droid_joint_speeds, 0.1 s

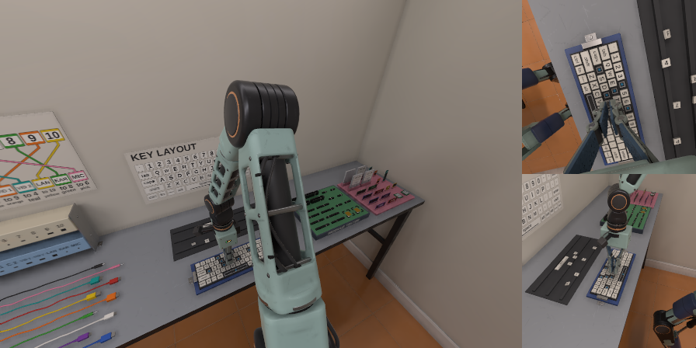R joints 24 32 17 123 -20 27 -72, 421 -67 45, -1 0 -100, 99 -16 -1, 7. Torso joints 361. Camera -7 84 716, 68 -47 -56, -57 -82 0

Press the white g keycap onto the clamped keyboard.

[-0.04, 0.10, -0.06, 0.00, -0.05, -0.10, 0.04, 0.94, -0.001]
